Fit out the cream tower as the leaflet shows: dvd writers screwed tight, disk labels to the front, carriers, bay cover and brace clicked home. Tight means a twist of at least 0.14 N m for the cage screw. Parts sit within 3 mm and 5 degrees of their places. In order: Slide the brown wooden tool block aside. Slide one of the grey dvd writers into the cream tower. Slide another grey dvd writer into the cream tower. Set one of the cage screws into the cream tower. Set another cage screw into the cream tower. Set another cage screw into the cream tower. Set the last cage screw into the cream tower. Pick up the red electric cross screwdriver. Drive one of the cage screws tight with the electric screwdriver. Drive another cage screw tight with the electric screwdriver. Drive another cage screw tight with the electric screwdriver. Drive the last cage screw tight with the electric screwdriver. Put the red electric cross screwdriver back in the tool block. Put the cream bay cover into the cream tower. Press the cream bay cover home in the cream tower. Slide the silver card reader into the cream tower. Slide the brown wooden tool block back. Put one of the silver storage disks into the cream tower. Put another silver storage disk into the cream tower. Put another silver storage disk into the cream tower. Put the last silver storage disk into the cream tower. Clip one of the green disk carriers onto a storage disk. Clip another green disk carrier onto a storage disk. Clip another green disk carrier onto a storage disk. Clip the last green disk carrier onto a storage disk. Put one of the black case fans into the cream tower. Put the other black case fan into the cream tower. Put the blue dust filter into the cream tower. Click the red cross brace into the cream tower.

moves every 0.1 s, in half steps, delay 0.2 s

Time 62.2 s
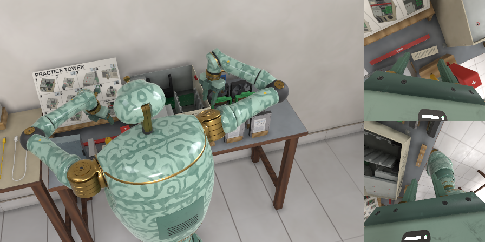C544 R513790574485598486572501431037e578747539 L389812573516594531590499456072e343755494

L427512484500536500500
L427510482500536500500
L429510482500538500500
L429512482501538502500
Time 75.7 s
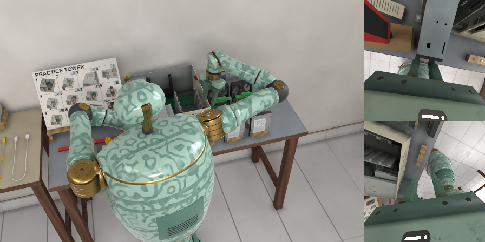C544 R513790574486598486572501431037e578747539 L443838549493594533598500521018e386748520

hold
L499498503
L495498523
L490498546
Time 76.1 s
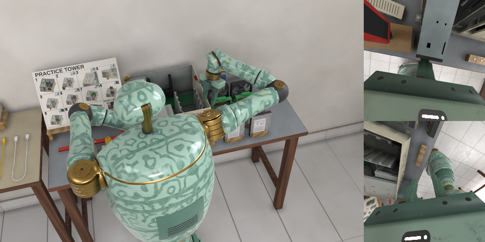C544 R513790574486598486572501431037e578747539 L443838549493594533598500521000e386748520

L486500559
L485500562
L485498562
L484498560
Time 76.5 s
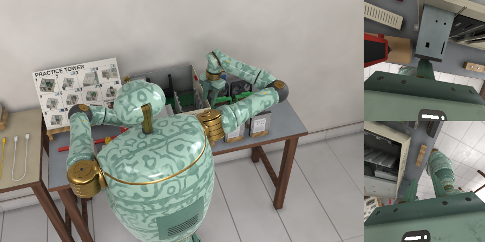C544 R513790574486598486572501431037e578747539 L441838559493594533598500521000e385750520

L487498551
L492498539
L495500529
L495500523
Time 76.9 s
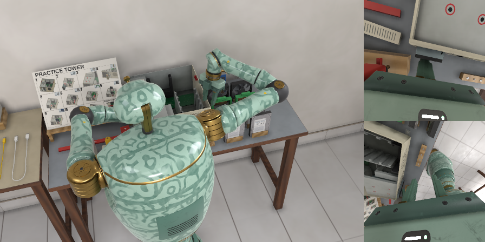C544 R513790574486598486572501431037e578747539 L438838571493594533598499521000e386753520

L496500512
L496498508
hold
hold
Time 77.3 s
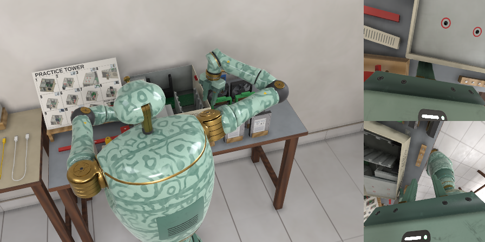C544 R513790574485598486572501431037e578747539 L438838574494594533598499521000e387754520

L500488487
L505470471
L508446472
L504422486
L502412493
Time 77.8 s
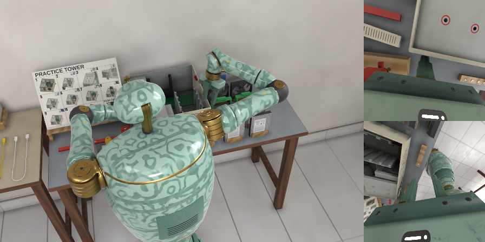C544 R513790574485598485572501431037e578747539 L438836572493594533598499521000e385751520

L501414497
L501430497
L501450497
L499474498
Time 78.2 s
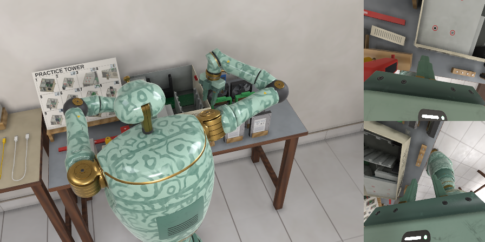C544 R513790574485598486572501431037e578747539 L439818569493594534598499521000e383739519

L500492500
hold
hold
hold
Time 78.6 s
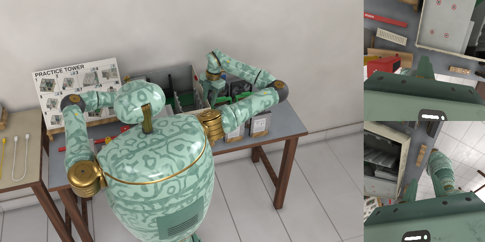C544 R513790574486598486572501431037e578747539 L439811569493594533598499521000e382735518

B500497498
B499491494
B497484489
B496477485
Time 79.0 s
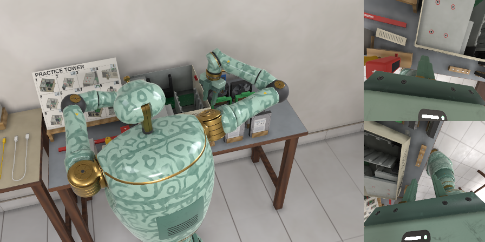C544 R514790574486598486572500431037e579747539 L440811570494594533598499521000e383735518

B495472482
B494467479
B493463476
B493460474
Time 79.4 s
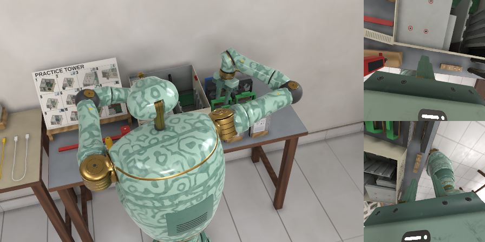C544 R530790575485598486569501427037e591747536 L456811574495594534599499516000e395735525

B492457472
B492456471
L499498498 B492456471
B492457472
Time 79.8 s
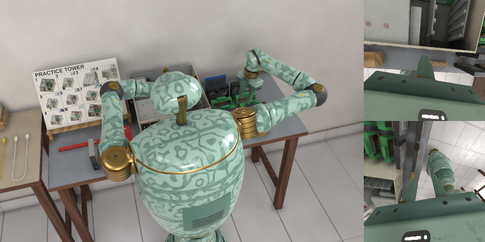C544 R553790574484598487563501423037e614747531 L479811579497594534600499509000e417735535

B492459473
B493462475
B494466478
B495471482
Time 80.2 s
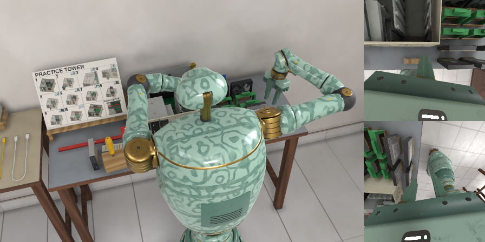C544 R585790571483598489556501417037e638747523 L511811582500594534600500500000e442735543

B496477485
B497483489
B498490493
hold
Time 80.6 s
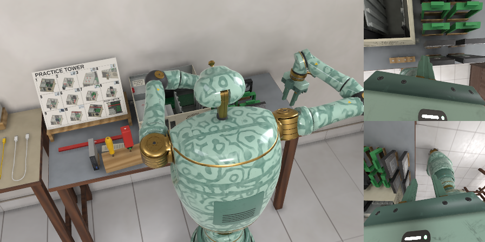C544 R602790567482598490551501414037e654747516 L529811583502594534600500494000e459735548

hold
hold
hold
hold
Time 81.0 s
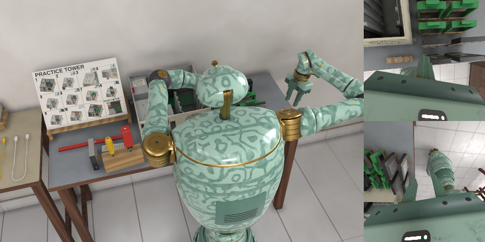C544 R604790567482598490551501414037e657747515 L531811583503594534600499493000e463735549

hold
hold
L480520492496500499522
L459542484490502501500
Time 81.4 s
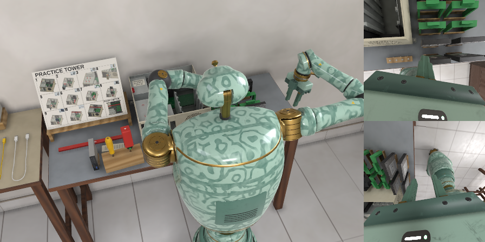C544 R604790567482598490551501414037e657747515 L532811583503594534600500493000e463735549

L442558479485502501500
L434568473484502501500
L432572472482502502500
L430572473482502502500
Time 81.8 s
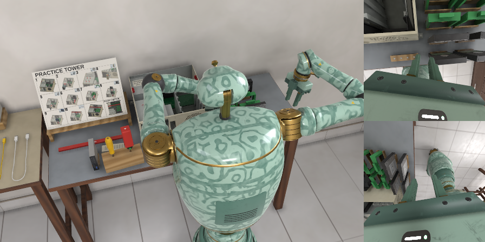C544 R604790567482598490551501414037e657747515 L522821579503596526600499492022e456739550

L430572473482500502500
L430572473482500502500
L432572472482502502500
L434566473484502501500
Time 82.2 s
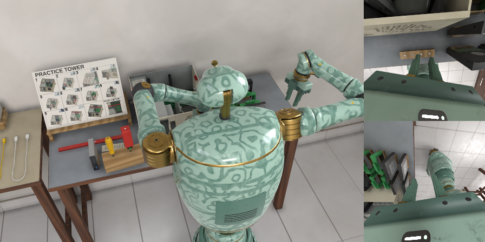C544 R604790567482598490551501414037e657747515 L507837574502599513600500492022e444749548

L444554478488502502500
L461540484490500501500
L480520490
L492506496
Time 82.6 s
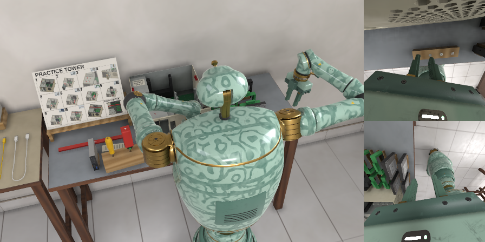C544 R604790567482598490551501414037e657747515 L495849569501600503600499490022e435758545

hold
hold
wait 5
L499508503
L497518505500502500500
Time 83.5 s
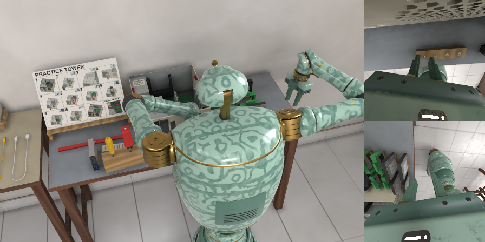C544 R604790567482598490551501414037e657747515 L492852568501600500600499490022e434760544

L497522503
L498520501
hold
hold
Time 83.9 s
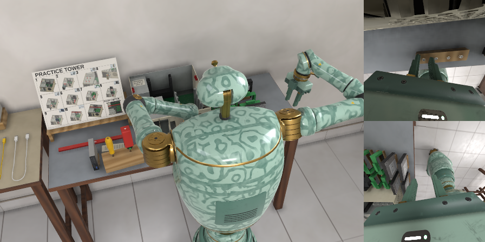C544 R604790567482598490551501414037e657747515 L492855569500600500599500490022e434763544

hold
L500500500500500500478
hold
hold
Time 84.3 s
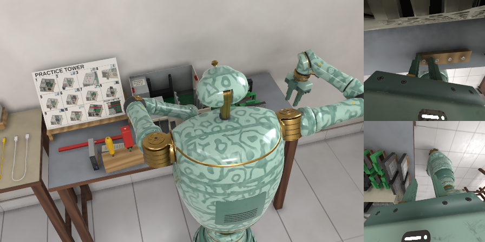C544 R604790567482598490551501414037e657747515 L492857569500600500599500490022e434764544

hold
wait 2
L500476500
L498448501
L491420505
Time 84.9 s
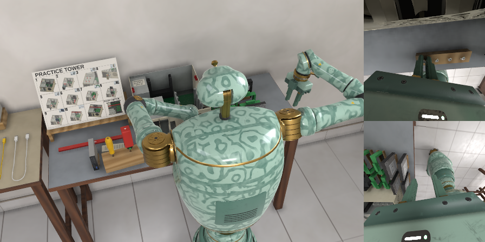C544 R604790567482598490551501414037e657747515 L492856569500600500599500490008e434764544

L484404509
L483396512
L479394513
L470396518
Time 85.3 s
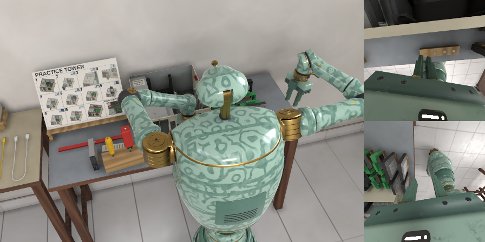C544 R604790567482598490551501414037e657747515 L490841570501600501599499489008e430753544

L460402526
L445418537
L430436549
L418458557
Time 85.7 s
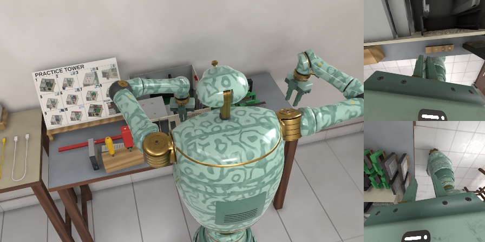C544 R604790567482598490551501414037e657747515 L482817576501600500599499489008e424739540

L412476559
L411490561
L409496562
L409500562
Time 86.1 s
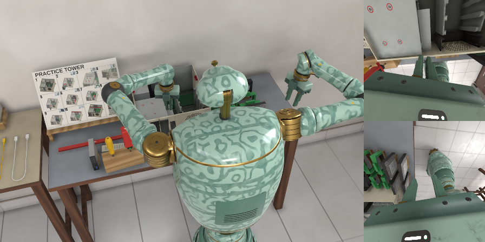C544 R604790567482598490551501414037e657747515 L464809588501600499599499489008e418737535

L411506561
L411512561
L416520557
L442536540
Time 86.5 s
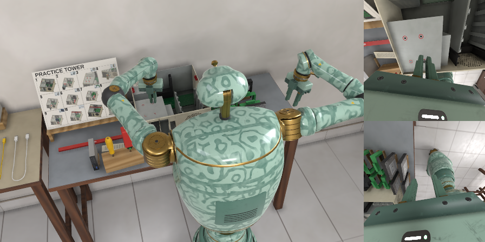C544 R604790567482598490551501414037e657747515 L447809600501600499599499489008e417741535

L469548521
L488534508
hold
hold
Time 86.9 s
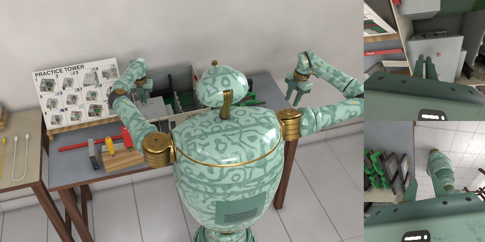C544 R604790567482598490551501414037e657747515 L434818610501600499599499490008e422749539

hold
hold
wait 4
L496508501
L492516503497498499500
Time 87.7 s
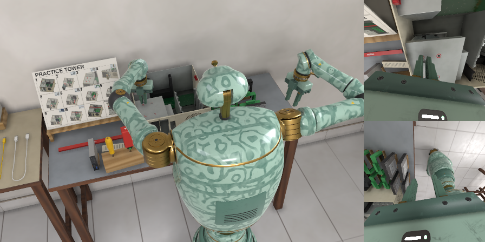C544 R604790567482598490551501414037e657747515 L434818610500600500599500490008e422750539

L494516502
L496512501
hold
hold
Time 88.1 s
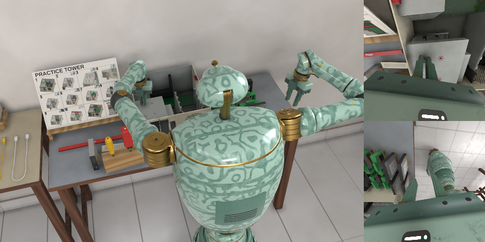C544 R604790567482598490551501414037e657747515 L433820610501600499600499490008e423752540

hold
L497496499
L497488499
L499486498
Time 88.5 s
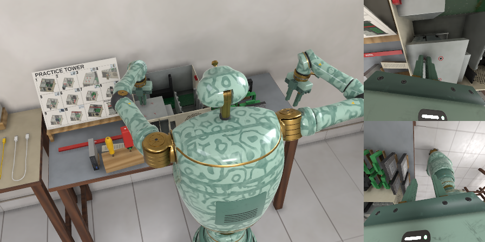C544 R604790567482598490551501414037e657747515 L433820610501600499600499490008e424752540

hold
hold
hold
L500500500
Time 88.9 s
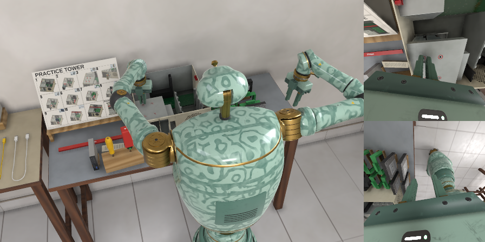C544 R604790567482598490551501414037e657747515 L433819610501600499600499490008e423751540

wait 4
L497504499
L497510499503500501500
L499512498e498496501
L499510498e501498502
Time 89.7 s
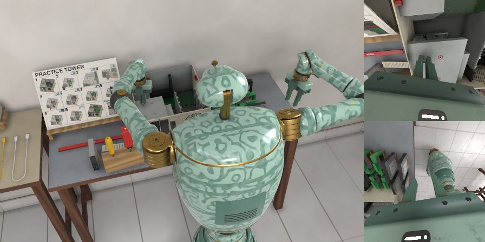C544 R604790567482598490551501414037e657747515 L433819610501600499600499490008e423751540

L500504500
hold
hold
L500500500500500500510
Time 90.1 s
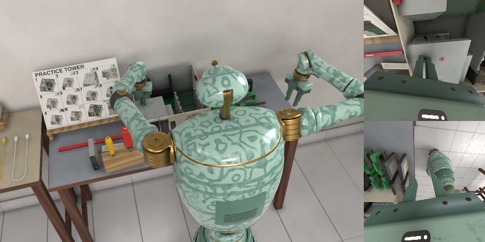C544 R604790567482598490551501414037e657747515 L433821610500600500600500490008e423751540

hold
hold
hold
L501494497
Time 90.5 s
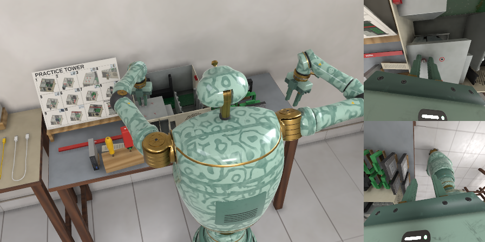C544 R604790567482598490551501414037e657747515 L433821610500600500600500490018e423752540

L506470494
L517446488500500500504
L547448472
L576464456
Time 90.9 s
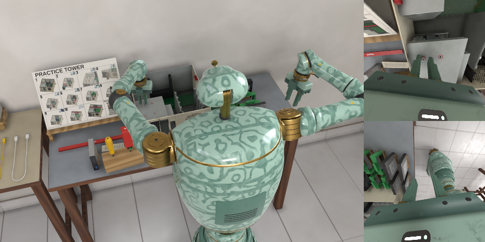C544 R604790567482598490551501414037e657747515 L434817610500600500600500490019e422750539

L588478448
L591484444
L593488444e506468500
L594490446
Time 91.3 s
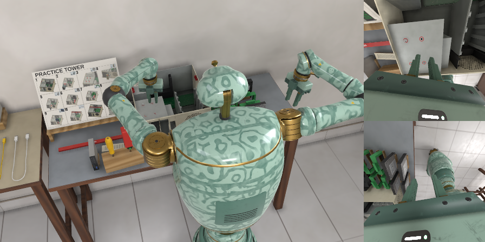C544 R604790567482598490551501414037e657747515 L447810602500600501600500490022e418742536

L594494446
L593498444
L593502444
L594506446
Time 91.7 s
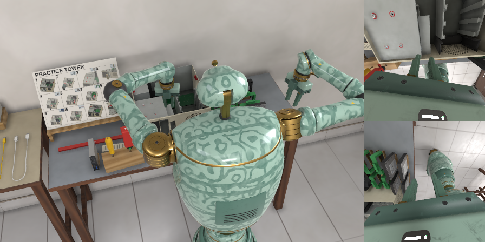C544 R604790567482598490551501414037e657748515 L469808588500600500600500490022e420736536

L590520447
L583538451
L569562460
L551580470
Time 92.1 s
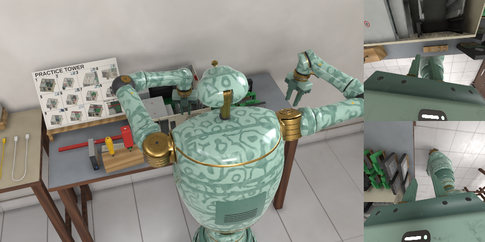C544 R604790567482598490551501414037e657748515 L489811576500600500600500490022e428733540

L531594479
L515600489
L505604496
L502602499
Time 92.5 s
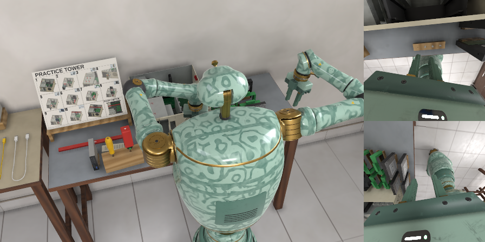C544 R604790567482598490551501414037e657748515 L499829570500600499600500490022e437742546

L498586501
L498562501
L498532501
L497510499
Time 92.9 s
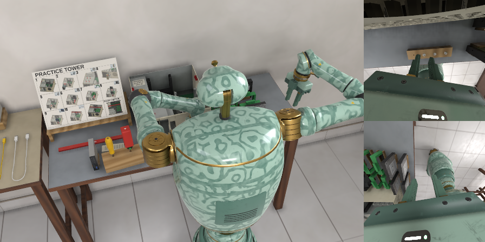C544 R604790567482598490551501414037e657748515 L499849570500600499600500490022e440757547

hold
hold
L500500500
hold
hold
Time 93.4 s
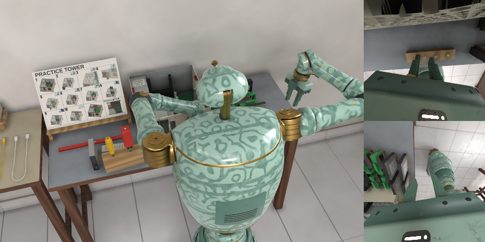C544 R604790567482598490551501414037e657747515 L499852570500600500600500490022e441760547

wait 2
L500508500
L502518499
L502520499
L500518500
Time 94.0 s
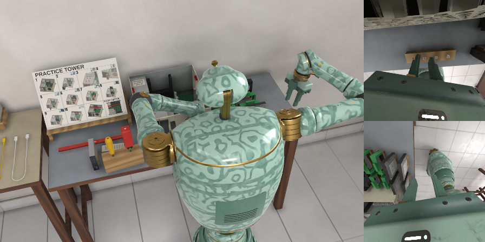C544 R604790567482598490551501414037e657747515 L499854570500600500600500490022e441761547

L500510500
hold
hold
L500500500500502500478
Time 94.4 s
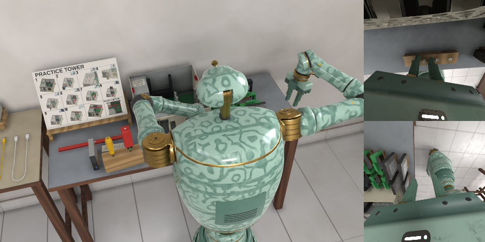C544 R604790567482598490551501414037e657748515 L499857570500600500600500490022e442764547

hold
hold
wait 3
L500474500
L498448501
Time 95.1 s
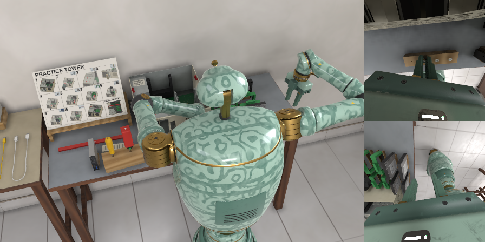C544 R604790567482598490551501414037e657748515 L499857570500600500599500489008e442764547

L491422505
L486406509
L483396512
L479394513
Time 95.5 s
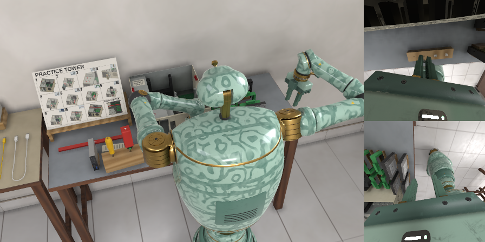C544 R604790567482598490551501414037e657748515 L499847571501600500599500489008e439757547

L473396520
L461404528
L445418537
L432434548
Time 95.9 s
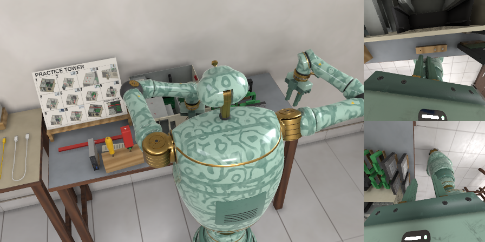C544 R604790567482598490551501414037e657748515 L495827574501600500599499489008e433742544

L422456557
L417476561
L413490563
L411496563
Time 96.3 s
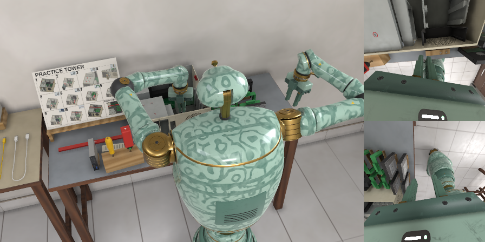C544 R604790567482598490551501414037e657747515 L480810585501600499599499489008e426736540

L411502563
L412506565
L414512564
L420522558
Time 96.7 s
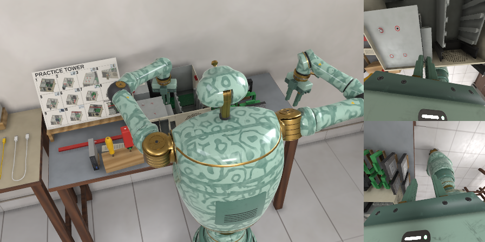C544 R604790567482598490551501414037e657747515 L461809599501600499599499489008e423740539

L444538540
L470548523
L491532509
hold
